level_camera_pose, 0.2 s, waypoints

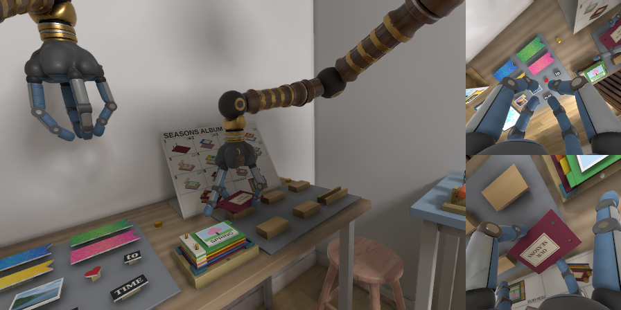R 0 261 635, 0 100 0, -76 0 65, 93, tips 0 -57 179, 136 0 166, 0 56 178, -139 0 164. L -337 13 485, 0 100 6, 71 -4 70, 34, tips 0 27 179, 27 0 179, 0 -27 179, -27 0 179. Base. Camera 1125, -2 19 98, 100 8 0
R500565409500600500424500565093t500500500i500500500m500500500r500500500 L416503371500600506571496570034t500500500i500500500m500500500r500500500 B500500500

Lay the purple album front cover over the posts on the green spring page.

R500563409500600500424500565078t500502499i505500495m500498499r498500499
